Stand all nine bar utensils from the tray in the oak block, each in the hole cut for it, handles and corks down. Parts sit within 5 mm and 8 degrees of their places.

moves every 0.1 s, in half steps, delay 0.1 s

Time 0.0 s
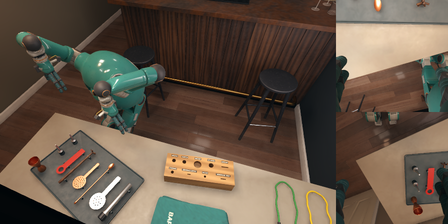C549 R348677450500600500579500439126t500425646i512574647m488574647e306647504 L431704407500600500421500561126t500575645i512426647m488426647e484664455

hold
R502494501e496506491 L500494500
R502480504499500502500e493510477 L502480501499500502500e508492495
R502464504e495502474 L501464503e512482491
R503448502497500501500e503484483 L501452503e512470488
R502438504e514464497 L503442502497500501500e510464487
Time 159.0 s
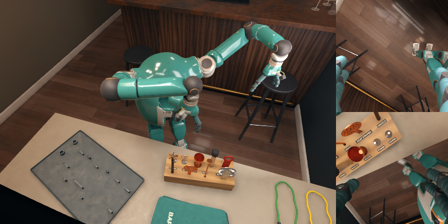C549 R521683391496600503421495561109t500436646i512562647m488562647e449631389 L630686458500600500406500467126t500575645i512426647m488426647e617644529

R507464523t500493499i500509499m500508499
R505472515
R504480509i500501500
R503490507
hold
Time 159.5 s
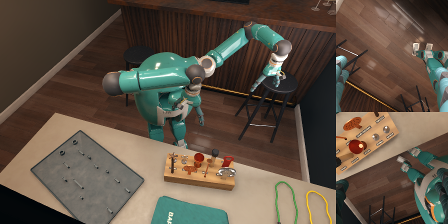C549 R523675396496600503421495561126t500425645i512574647m488573646e451626392 L630686458500600500406500467126t500575645i512426647m488426647e617644529

hold
hold
hold
hold
hold
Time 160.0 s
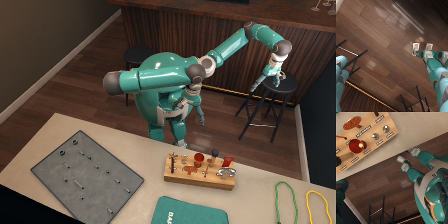C549 R523675396496600503421495561126t500425645i512574647m488574646e452626392 L630686458500600500406500467126t500575645i512426647m488426647e617644529

hold
hold
hold
hold
hold
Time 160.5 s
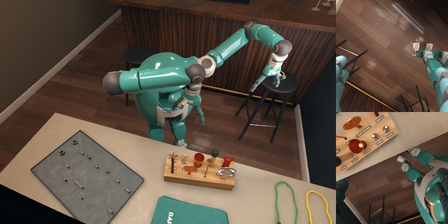C549 R523675396496600503421495561126t500425645i512574647m488574646e452626392 L630686458500600500406500467126t500575645i512426647m488426647e617644529

done
